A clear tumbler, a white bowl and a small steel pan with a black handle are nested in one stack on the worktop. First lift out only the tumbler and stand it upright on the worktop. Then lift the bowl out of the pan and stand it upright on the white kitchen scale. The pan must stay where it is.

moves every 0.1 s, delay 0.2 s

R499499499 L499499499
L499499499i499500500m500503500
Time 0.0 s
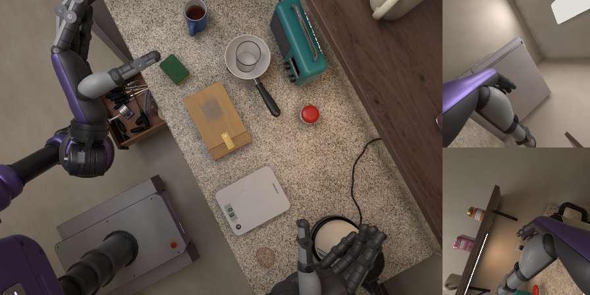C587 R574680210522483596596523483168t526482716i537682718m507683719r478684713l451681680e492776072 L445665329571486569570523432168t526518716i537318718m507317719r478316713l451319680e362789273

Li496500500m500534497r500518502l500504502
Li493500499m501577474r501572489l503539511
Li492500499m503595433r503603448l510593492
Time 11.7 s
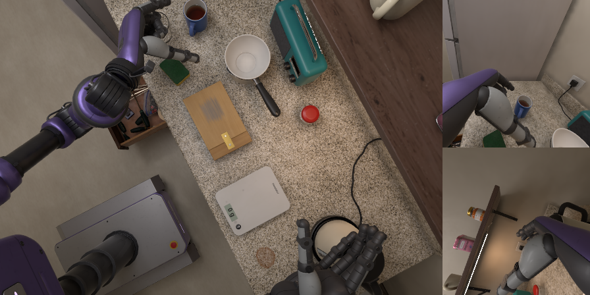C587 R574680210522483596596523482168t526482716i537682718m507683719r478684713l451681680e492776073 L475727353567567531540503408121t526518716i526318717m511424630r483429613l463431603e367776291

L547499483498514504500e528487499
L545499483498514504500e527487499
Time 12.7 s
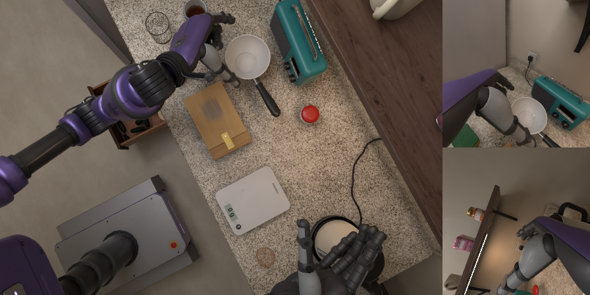C587 R574680210522483596596523483168t526482716i537682718m507683719r478684713l451681680e492776072 L512728338562578503506499400122t526518716i526318717m511424630r483429615l463432604e388763292

hold
hold
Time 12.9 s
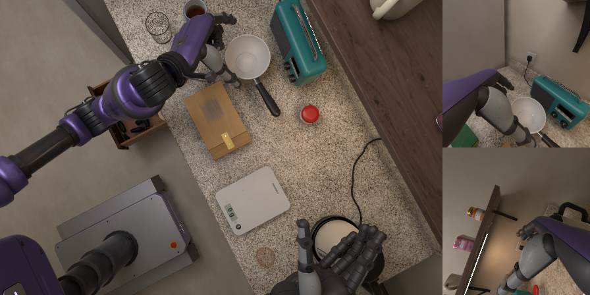C587 R574680210522483596596523483168t526482716i537682718m507683719r478684713l451681680e492776072 L512728338563578503506499400122t526518716i526318717m511424630r483429615l463432604e388763291

hold
hold
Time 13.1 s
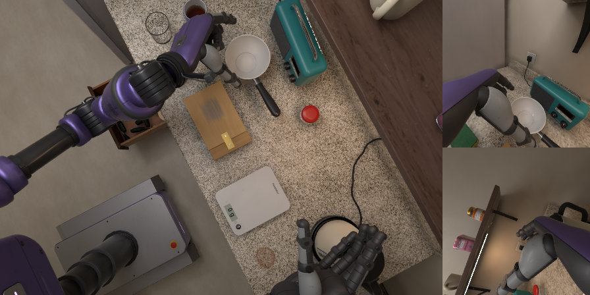C587 R574680210522483596596523483168t526482716i537682718m507683719r478684713l451681680e492776072 L512728338563577503506499400122t526518716i526318717m511424630r483429615l463432604e388763291

L504505499
L509512500
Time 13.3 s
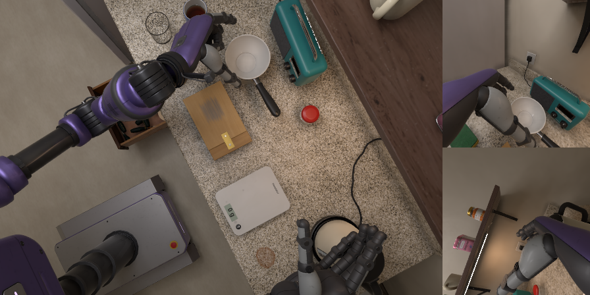C587 R574680210522483596596523483168t526482716i537682718m507683719r478684713l451681680e492776072 L512728338563577503506499400122t526518716i526318717m511424630r483429615l463432604e388764291

L513520500
L515522500501500499500
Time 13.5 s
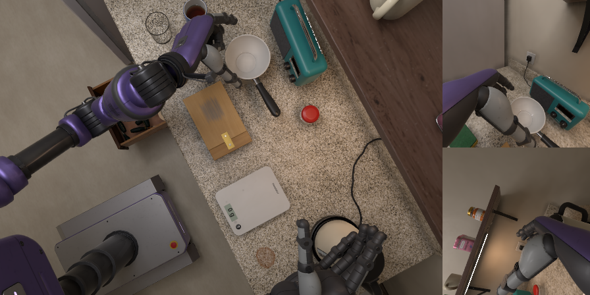C587 R573680210522483596596523483168t526482716i537682718m507683719r478684713l451681680e492776072 L514731338563578503506499400122t526518716i526318717m511424630r483429615l463432604e388764290

L515520499
L514517499e501505494
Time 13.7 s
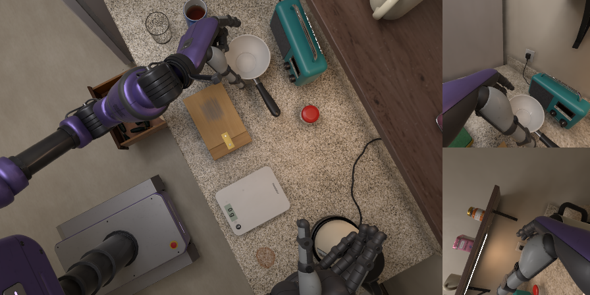C587 R574680210522483596596523483168t526482716i537682718m507683719r478684713l451681680e492776072 L519737339563577503505500400122t526518716i526318717m511424630r483429615l463432604e388766289

L511513499
L506509500
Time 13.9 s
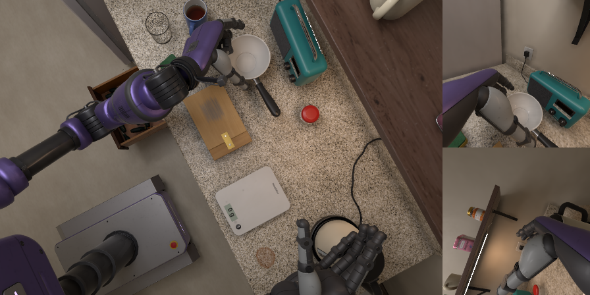C587 R574680210522483596596523483168t526482716i537682718m507683719r478684713l451681680e493776072 L521740339563577503505500400122t526518716i526318717m511424630r483429615l463432604e387767288

L503503499
hold
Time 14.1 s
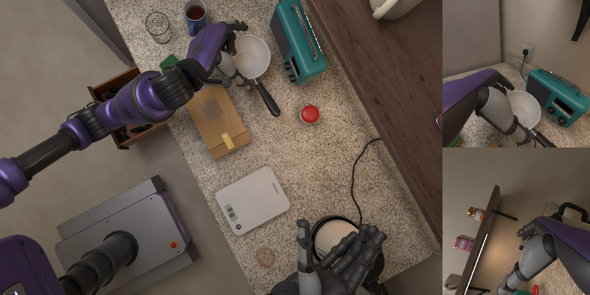C587 R574680210522483596596523483168t526482716i537682718m507683719r478684713l451681680e493776072 L523742339563577503506500400122t526518716i526318717m511424630r483429615l463432604e387768287

hold
Lr500500501
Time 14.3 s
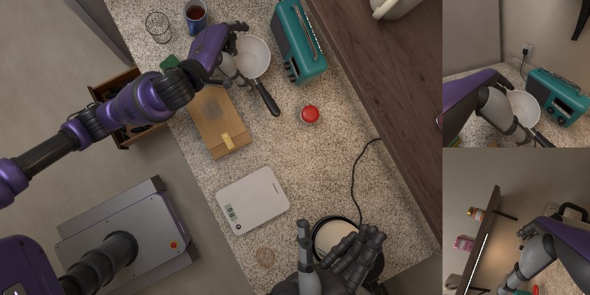C587 R573680210522483596596523483168t526482716i537682718m507683719r478684713l451681680e493776072 L523742339564577504506500400122t526518716i526318717m511424630r483429615l463432604e387768287

hold
Lr499500501
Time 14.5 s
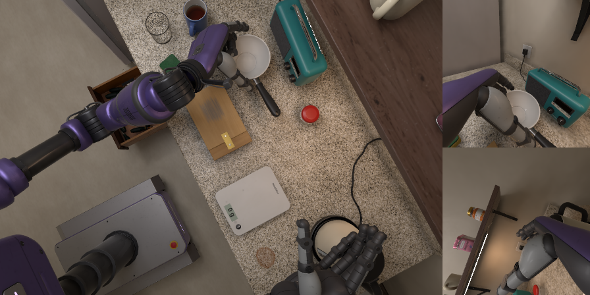C587 R574680210522483596596523483168t526482716i537682718m507683719r478684713l451681680e493776072 L523742339564577504506500400122t526518716i526318717m511424630r483430615l463432604e387768287

Lt500486501i500516502
Lt500483501i500520502
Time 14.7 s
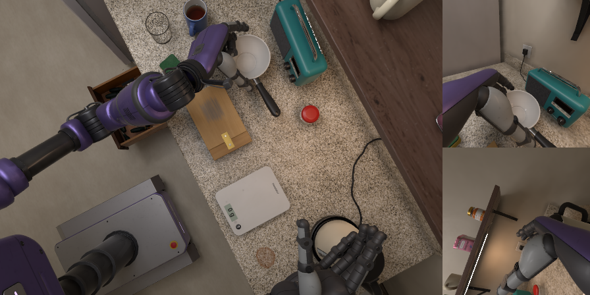C587 R574680210522483596596523483168t526482716i537682718m507683719r478684713l451681680e493776072 L523742339564577504506500400122t526518716i526318717m511424630r483430616l463432604e387768287

Lt500485501i500517502
Lt500497500i500514500
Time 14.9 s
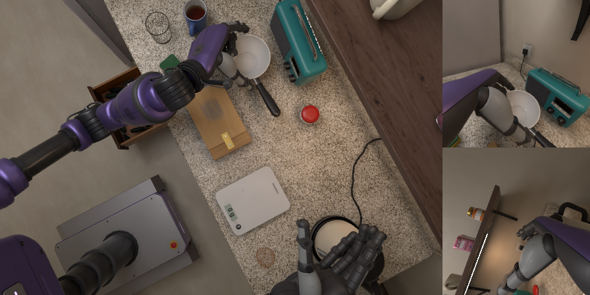C587 R574680210522483596596523483168t526482716i537682718m507683719r478684713l451681680e493776072 L523742339564577504506500400103t527507718i526332719m511424630r482430616l463432604e387768287

Lt500493501i500506501m500500499r500500499
Lt500480502i501517502m500500495r500499496l500499496
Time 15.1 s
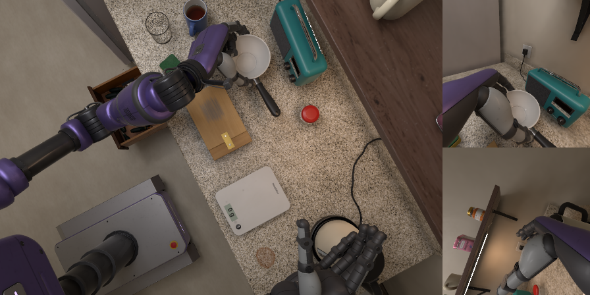C587 R574680210522483596596523483168t526482716i537682718m507683719r478684713l451681680e493776072 L523742339564577504506500400099t526505717i526337719m511424630r482430616l463432604e387768287

Lt501467502i502526502m500501494r500500495l501499495
Lt501466502i502531501m500500494r500500495
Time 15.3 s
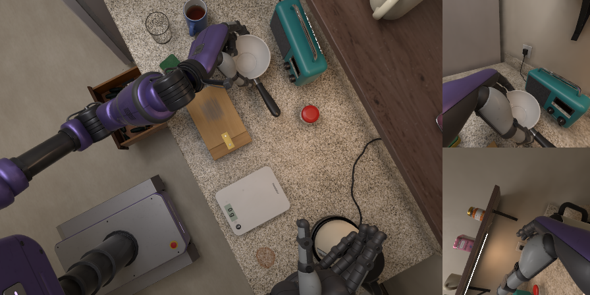C587 R574680210522483596596523483168t526482716i537682718m507683719r478684713l451681680e493776072 L523742339564577504506500400097t527504717i526338719m511424628r482429614l463431603e387768287

L499496500t501467502i502532501m501500494r500499495l501499496
L499490500m501500494r500499495l501499496
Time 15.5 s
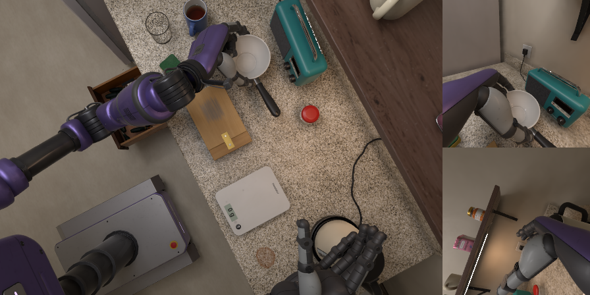C587 R574680210522483596596523483168t526482716i537682718m507683719r478684713l451681680e493776072 L523742339564577504506500400095t527502717i527338719m511424624r482430611l463431600e387768287

L499480500m500500495r500499495l501499496
L498470499m500500495r500499495l500499496
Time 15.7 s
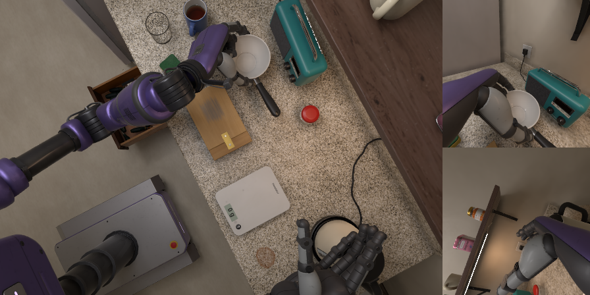C587 R574680210522483596596523483168t526482716i537682718m507683719r478684713l451681680e493776072 L523741339564577504506500400095t526502717i527338719m511424620r483429608l463430597e388767287

L498465499m500500495r500499495l500499496
L498464499i501532501m500500495r500499495l500499496e517478507
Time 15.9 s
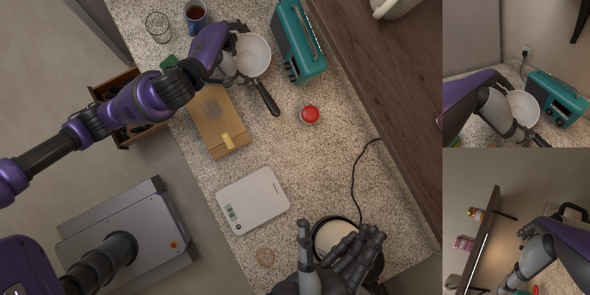C587 R574680210522483596596523483168t526482716i537682718m507683719r478684713l451681680e493776072 L523736339564577504506500400095t526502717i527338719m511424617r483429605l463429595e390765288

L499468500m500499496r500499496l500499496e515480507
L499472500t503468502m500498497r499498497l500499497
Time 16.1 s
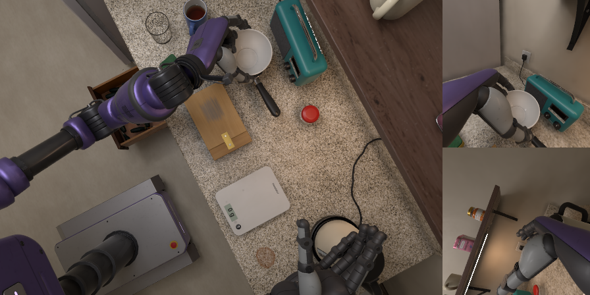C587 R574680210522483596596523483168t526482716i537682718m507683719r478684713l451681680e492776072 L523727339564577504506500400095t526502717i526338719m511424613r483428601l462428591e394761289

L499481499
Lm500498498r499498498
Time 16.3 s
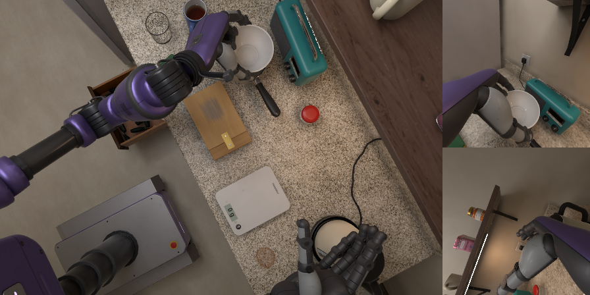C587 R574680210522483596596523483168t526482716i537682718m507683719r478684713l451681680e492776072 L523723339563577504506500400095t526502718i526338719m511423611r483427599l462427590e396757291

hold
hold
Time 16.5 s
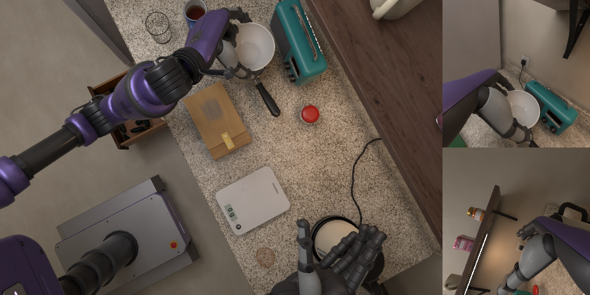C587 R574680210522483596596523483168t526482716i537682718m507683719r478684713l451681680e492776072 L523721339563577504506500400096t526502718i526338719m511421610r482426598l461427589e397756291

hold
L499497490500502499500
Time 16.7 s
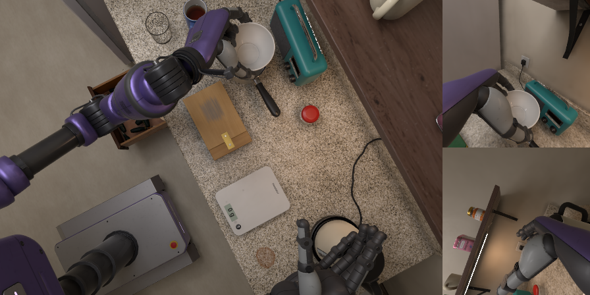C587 R574680210522483596596523483168t526482716i537682718m507683719r478684713l451681680e492776072 L523721339564577504506500400096t526502718i526338719m511421610r482426598l461427589e397756291

L500497480500503499500
L501498468500503500500
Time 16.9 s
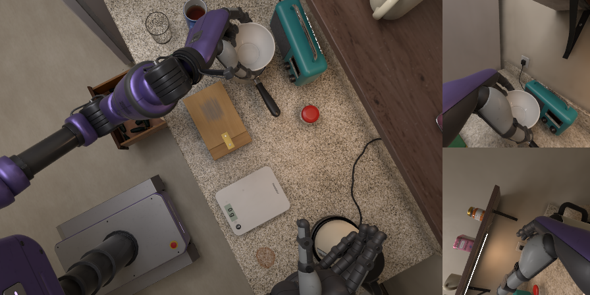C587 R574680210522483596596523483168t526482716i537682718m507683719r478684713l451681680e492776072 L523721336564577502504500400096t526502718i526338719m511421610r482426598l461427589e397756290

L502497459501504500500e507505488
L503498451500506500500e508505487
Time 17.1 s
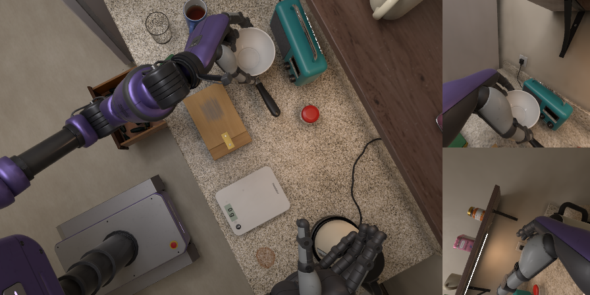C587 R574680210522483596596523483168t526482716i537682718m507683719r478684713l451681680e492776072 L524721329564577501502500400096t526501718i526338719m511421610r482426598l461427589e398758288

L503498448500507500500e510505485
L503498446499508501500e511505483
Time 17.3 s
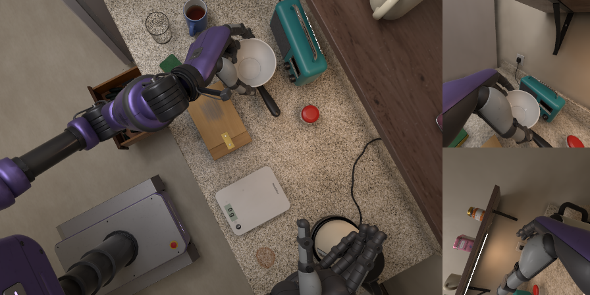C587 R574680210522483596596523483168t526482716i537682718m507683719r478684713l451681680e492776072 L524721321565576500499501400096t526502718i526338719m511421610r482426598l461427589e398760286

L504498445499508501500e511502485
L504497445499508501500e506495498
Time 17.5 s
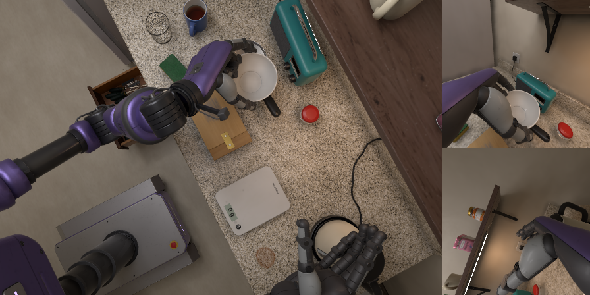C587 R574680210522483596596523483168t526482716i537682718m507683719r478684713l451681680e493776072 L525721310565576497494501400096t526502718i526338719m511421610r482426598l461427589e400761282

L503498445499508501500e506495499
L503498446499508501500e508497494
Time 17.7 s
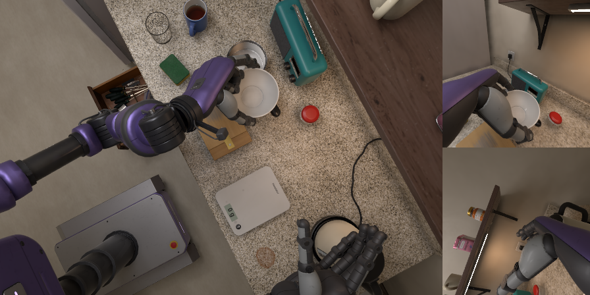C587 R574680210522483596596523483168t526482716i537682718m507683719r478684713l451681680e492776072 L526721298564576494489501401096t526502718i526338719m511421610r482426598l461427589e401761281

L503498445498509501500e507493500
L504497445499509501500e508491502
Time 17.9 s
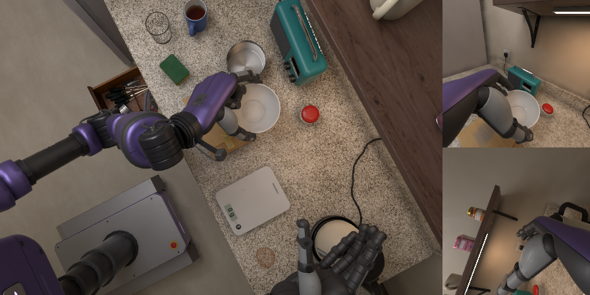C587 R574680210522483596596523483168t526482716i537682718m507683719r478684713l451681680e492776072 L527721284564576491484501401096t526502718i526338719m511421610r482426598l461427589e402761280

L503497447499508501500e508488506
L503498445498509501500e509489502
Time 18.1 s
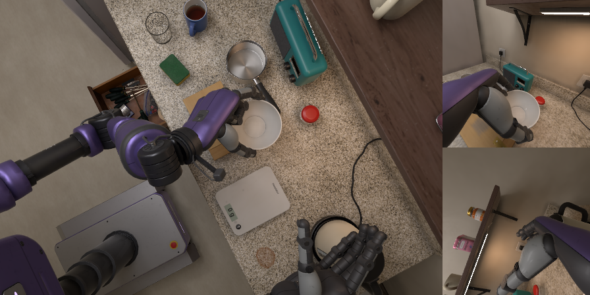C587 R574680210522483596596523483168t526482716i537682718m507683719r478684713l451681680e492776072 L528721275564576489480502402096t526502718i526338719m511421610r482426598l461427589e404759281

L503498446498509501500e510486504
L503497445499509501500e511487501
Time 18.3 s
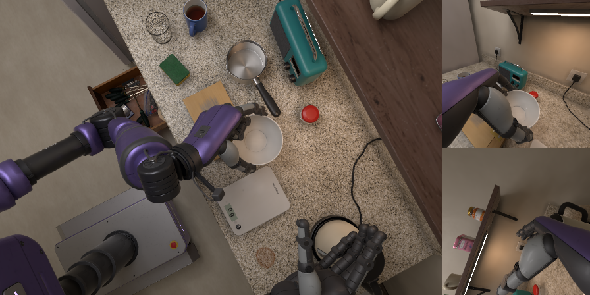C587 R574680210522483596596523483168t526482716i537682718m507683719r478684713l451681680e492776072 L529721260563576485475502403096t526502718i526338719m511421610r482426598l461427589e406756282

L503498446499509501500e512484503
L504500445498509501500e510482506
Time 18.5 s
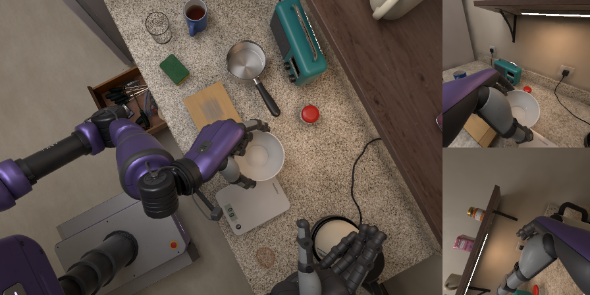C587 R574680210522483596596523483168t526482716i537682718m507683719r478684713l451681680e492776072 L530721252562576483471502404096t526502718i526338719m511421610r482426598l461427589e408753282

L503507448498509501500e508486504
L502518454499508501500e502502496
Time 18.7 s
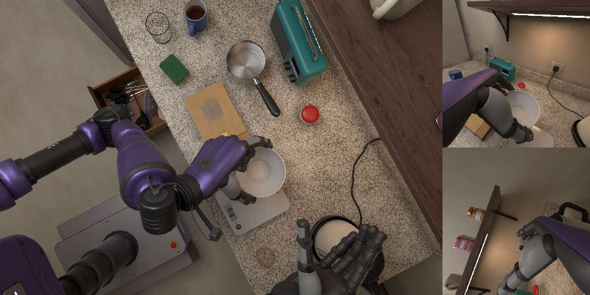C587 R574680210522483596596523483168t526482716i537682718m507683719r478684713l451681680e492776072 L531722240561576480467502406096t527502718i526338719m511421610r482426598l461427589e411749283

L501529461499506501500e496508498
L501536474e488508507
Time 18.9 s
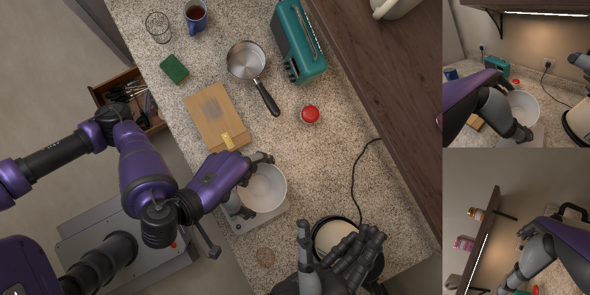C587 R574680210522483596596523483168t526482716i537682718m507683719r478684713l451681680e492776072 L531727228559577477462502408096t527502718i526338719m511421610r482426598l461427589e413748282

L500536487e484511509
L499532496e482516506
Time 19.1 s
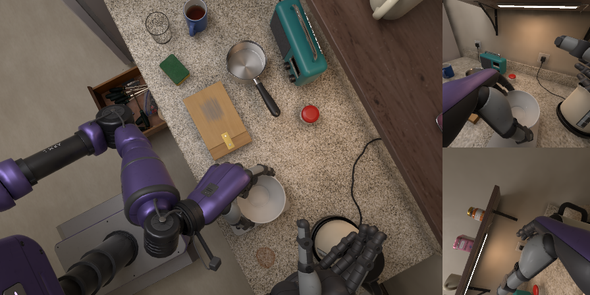C587 R574680210522483596596523483168t526482716i537682718m507683719r478684713l451681680e492776072 L532733224560577476461502408096t527502718i526338719m511421610r482426598l461427589e412749282

L498526498e483516504
L498517500
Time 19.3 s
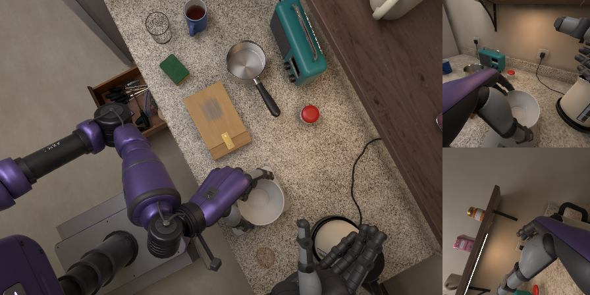C587 R574680210522483596596523483168t526482716i537682718m507683719r478684713l451681680e492776072 L532741222559577476460501408096t527502718i526338719m511421610r482426598l461427589e408752283

L498510500499501500500
L499504500
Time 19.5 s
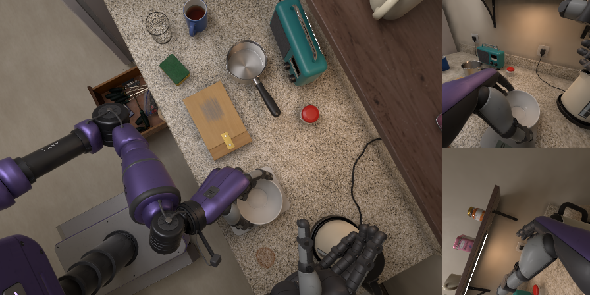C587 R574680210522483596596523483168t526482716i537682718m507683719r478684713l451681680e492776072 L532745222559577475460501409096t527502718i526338719m511421610r482426598l461427589e406755283

hold
hold
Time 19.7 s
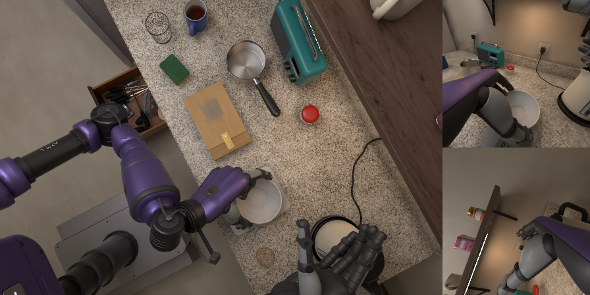C587 R574680210522483596596523483168t526482716i537682718m507683719r478684713l451681680e492776072 L532747222559576474459500409096t527502718i526338719m511421610r482426598l461427589e404756284

hold
L499499499t501484501i501516501
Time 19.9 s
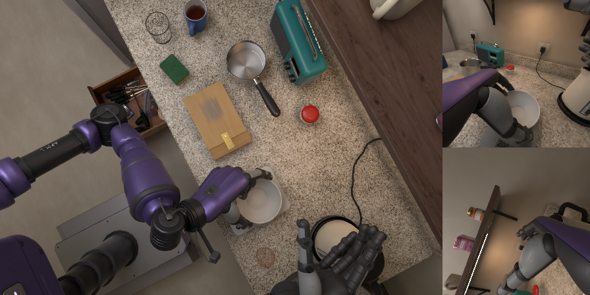C587 R574680210522483596596523483168t526482716i537682718m507683719r478684713l451681680e492776072 L532747222559576474459500409096t527502718i526338719m511421610r482426598l461427589e404756284

L499498499t500499500i500501500l500500501
Lt500501500i500499500l500500501
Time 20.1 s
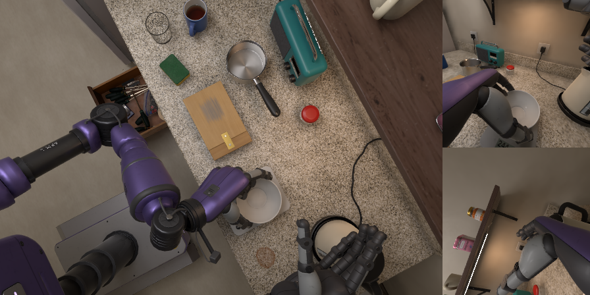C587 R574680210522483596596523483168t526482716i537682718m507683719r478684713l451681680e492776072 L532747222559576474459500409097t527502717i526337719m511421610r482426598l461427589e405756284

L499497499t500502500i500497500l501500500
Lt500503500i500497500l501500500
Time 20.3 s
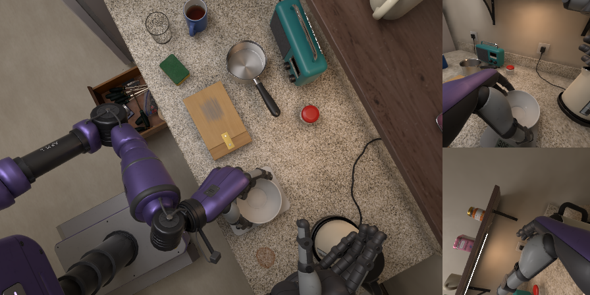C587 R574680210522483596596523483168t526482716i537682718m507683719r478684713l451681680e492776072 L532747222559577474459500409099t527504717i526336719m511421610r482426598l461427589e405756283

L498496500t500507501i500493501m500501505r500501503l501501503
L496491501t501513499i501489500m500501510r501505506l500500506
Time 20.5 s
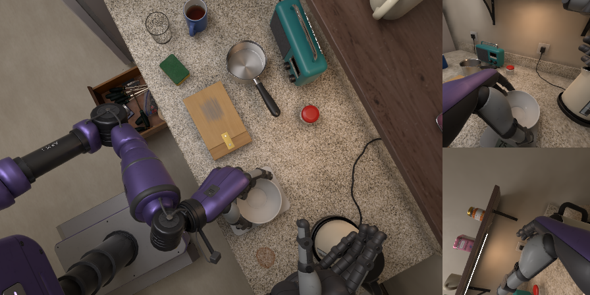C587 R574680210522483596596523483168t526482716i537682718m507683719r478684713l451681680e492776072 L532746222559576474459500409102t526505717i526334719m511421610r482426598l461427589e405755283

L494485502t500511499i501490500m500501510r500503510l501502506
L489476503i500491498m500500511r500501506l502505506e505490505
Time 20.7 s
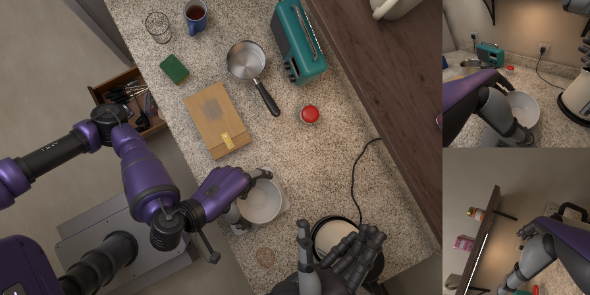C587 R574680210522483596596523483168t526482716i537682718m507683719r478684713l451681680e492776072 L532745223559576474459500409112t526513718i526327720m511422614r482428601l461428592e405755284

L485470505500500500500m500501509r500500505l502504506e505488507
L480465508499500497500m500502508r500500504l500500505e498492511
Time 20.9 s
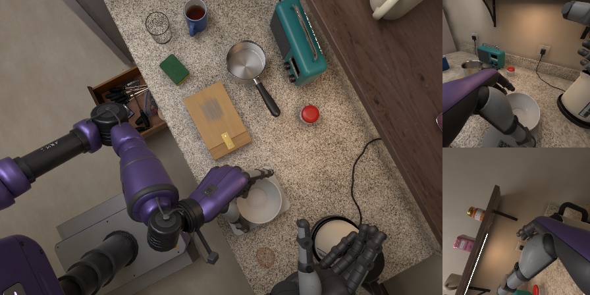C587 R574680210522483596596523483168t526482716i537682718m507683719r478684713l451681680e492776072 L530740223559576474459500409121t527519716i527322719m511422621r483429607l462430596e406753284

L477464510497500494500m500501505l500499505e490498513
L476467510496500492500r500500504l501500503e485503514
